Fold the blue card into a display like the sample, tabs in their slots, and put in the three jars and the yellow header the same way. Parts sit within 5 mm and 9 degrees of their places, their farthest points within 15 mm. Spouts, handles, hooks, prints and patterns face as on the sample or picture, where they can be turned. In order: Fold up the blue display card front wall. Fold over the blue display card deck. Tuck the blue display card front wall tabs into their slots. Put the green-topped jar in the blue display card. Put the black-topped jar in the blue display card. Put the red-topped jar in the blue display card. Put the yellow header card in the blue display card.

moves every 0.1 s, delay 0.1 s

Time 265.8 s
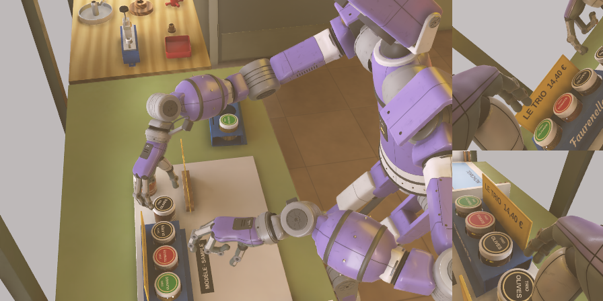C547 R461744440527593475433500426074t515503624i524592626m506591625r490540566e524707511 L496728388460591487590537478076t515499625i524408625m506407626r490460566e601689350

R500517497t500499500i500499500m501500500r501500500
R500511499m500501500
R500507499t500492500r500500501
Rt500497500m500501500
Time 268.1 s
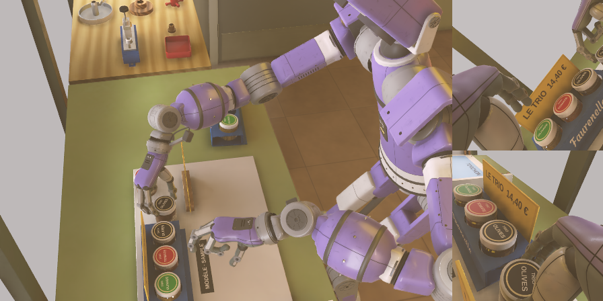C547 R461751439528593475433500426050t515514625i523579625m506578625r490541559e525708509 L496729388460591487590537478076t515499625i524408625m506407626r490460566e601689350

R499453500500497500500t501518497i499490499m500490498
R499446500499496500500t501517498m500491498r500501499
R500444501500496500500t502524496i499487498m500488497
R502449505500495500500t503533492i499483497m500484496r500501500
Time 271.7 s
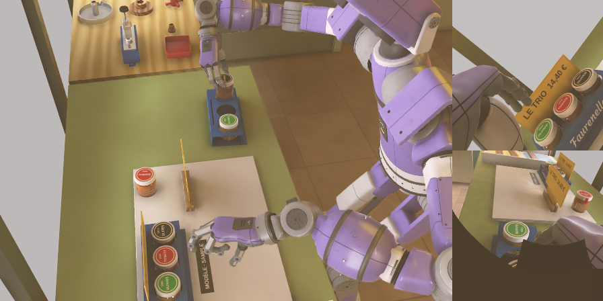C547 R499742557536593490474500403050t515513624i523578626m506578625r490543556e557701584 L496728388460591487590537478076t515499625i524408625m506407626r490460566e601688350

Rt502523496i499488498m500489497
R500500499t502522496i499489498
R499502498t502523496
R499507498t502527495i499487498m500488497
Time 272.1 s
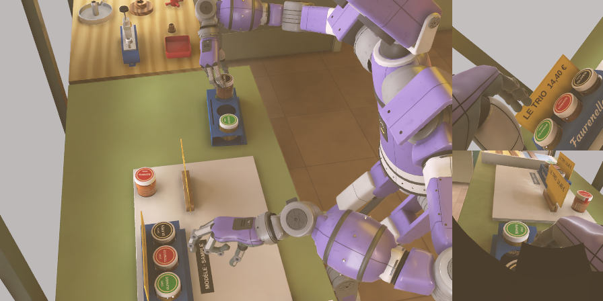C547 R499742557536593490474500403050t515513624i524578625m506578625r490543556e557701584 L496728388460591487590537478076t515499625i524408625m506407626r490460566e601688350

R499513499t503532493i498484497m500485496
R500519500t503535492i498483497m500484495
R500521500
R500518500
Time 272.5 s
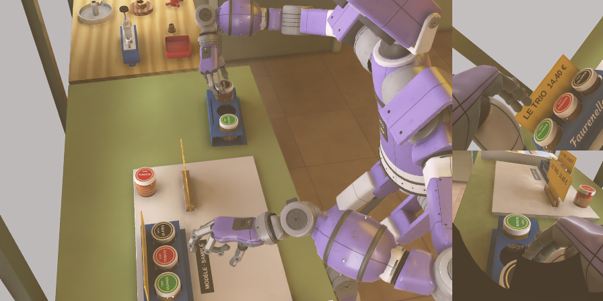C547 R499749557537592490474500403050t515513624i523578625m506578625r490543556e557703583 L496728388460591487590537478076t515499625i524408625m506407626r490460566e601688350

R500513500t503533492
R500507500
R500503500t502531493i499484497m500485496
R500501500
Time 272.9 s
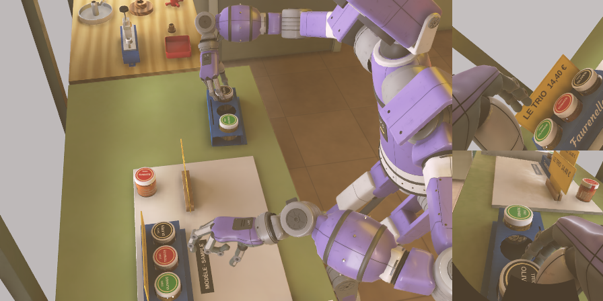C547 R499754557536593490474500403050t515513624i523578625m506578625r490543556e557706581 L496728388460591487590537478076t515499625i524408625m506407626r490460566e601688350

Rt502530494i499485498m500486497
Rt502529494m500486496
hold
Rt502528494m500487496
R500501500t501514498i499493499m500493498
Rt500501500i500501500m500500501
Rt500499500m500501500
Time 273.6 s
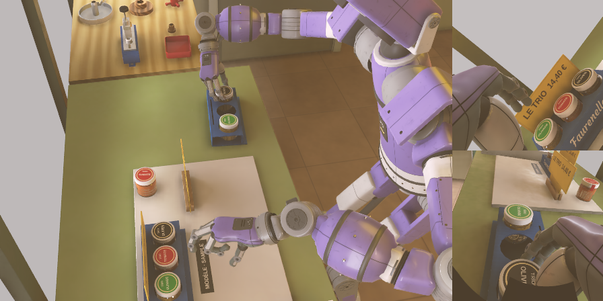C547 R499755557536593490474500403052t515512624i524579625m506578625r490543556e557706581 L496728388460591487590537478076t515499625i524408625m506407626r490460566e601688350

Rt500499500i500502500m500502500
Rt500499500i500502500m500502500
Rt500498500i500503500m500503500
Rt500492500i500507500m500508500r500499504
Rt500489500i500512500m500512500r500498506
Rt500489500i500512500m500512500r500497507
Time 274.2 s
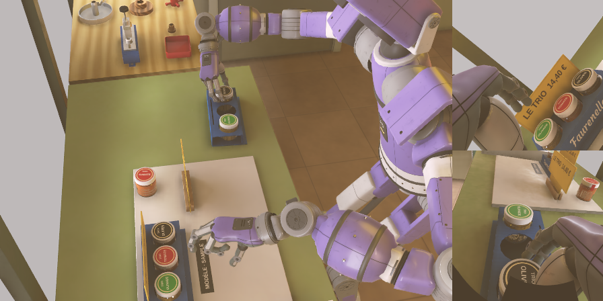C547 R499755557536593490474500403064t515506624i524586626m506585626r490542558e557706581 L496728388460591487590537478076t515499625i524408625m506407626r490460566e601688350

Rt500494500i500507500r500499505
Rr500499504
hold
R500496500
